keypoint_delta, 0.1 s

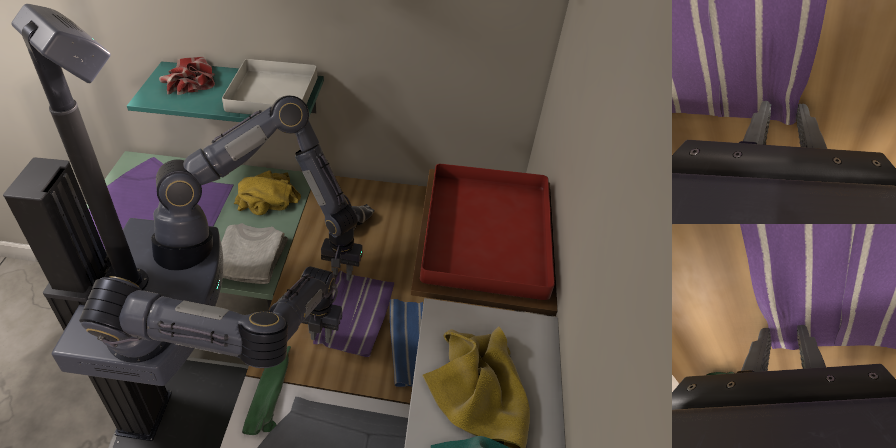R -69 1391 991, 0 100 0, 96 0 -26, 30. L -10 1391 1211, 0 100 0, -96 0 27, 30. Base. Camera 2154, -1 70 72, 100 2 0

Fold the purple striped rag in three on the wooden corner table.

R502503499503499499494500501 L502502500504500498495500501 B500500500
